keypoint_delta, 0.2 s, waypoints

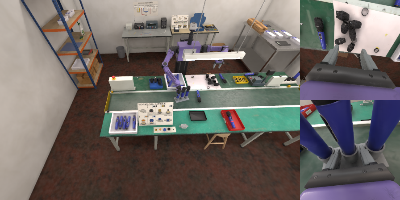R 426 1452 1249, 25 45 -86, -96 0 -28, 58. L 941 1203 1590, 0 100 0, -100 0 2, 66. Base. Camera 1481, -2 77 64, 100 2 0

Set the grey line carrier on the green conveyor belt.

R492489530500500500500500500 L500500501 B500500500
